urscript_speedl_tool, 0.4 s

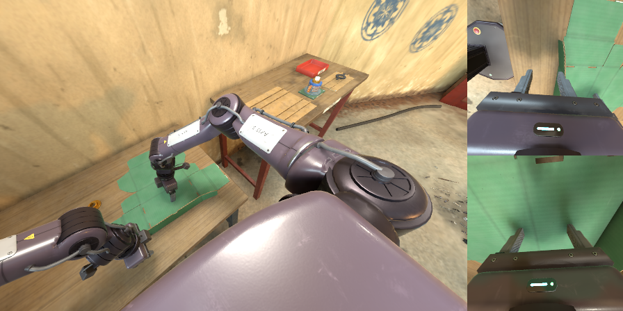R -306 686 309, -20 97 -16, 61 0 -79, 89. L -301 612 78, -8 99 11, -60 -14 79, 51. Base. Head -38 53. Camera 703, 0 80 61, 100 0 0

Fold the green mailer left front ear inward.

speedl(in_tool([-0.001, 0.000, 0.000, 0.00, 0.00, 0.00]), a=5) # right
rq_move(46) # right
speedl(in_tool([0.111, -0.065, 0.104, 0.14, -0.01, 0.02]), a=5) # left
rq_move(68) # left
set_base([0.000, 0.000, 0.000])
set_head([0.00, 0.00])
